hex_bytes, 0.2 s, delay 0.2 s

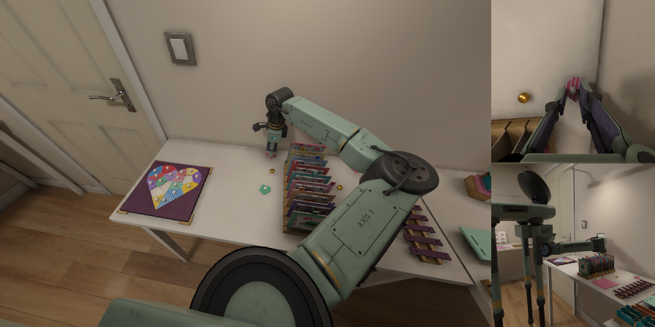R 114 500 529, 2 99 10, 17 -10 98, 22. Base. Head 10 48. Camera 538, 0 74 67, 100 0 0

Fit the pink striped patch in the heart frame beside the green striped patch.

8047FC828800800800D07800800800800800
